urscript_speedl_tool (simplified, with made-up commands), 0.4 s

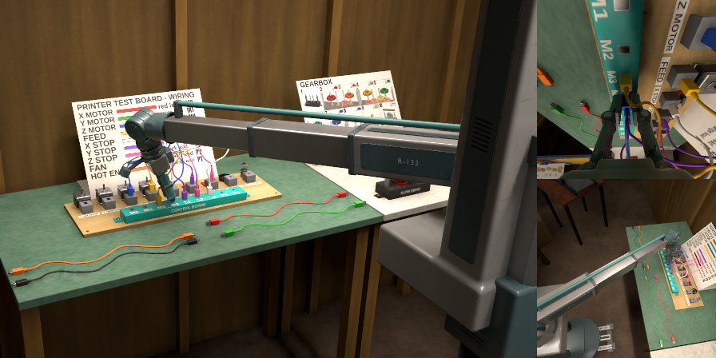R -253 821 1771, 27 95 16, -50 0 87, 15. Base. Camera 1691, 2 40 92, 100 -4 0

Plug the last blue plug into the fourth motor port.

speedl(in_tool([0.004, 0.000, 0.010, 0.00, 0.00, 0.00]), a=5)
rq_move(255)
set_base([0.000, 0.000, 0.000])
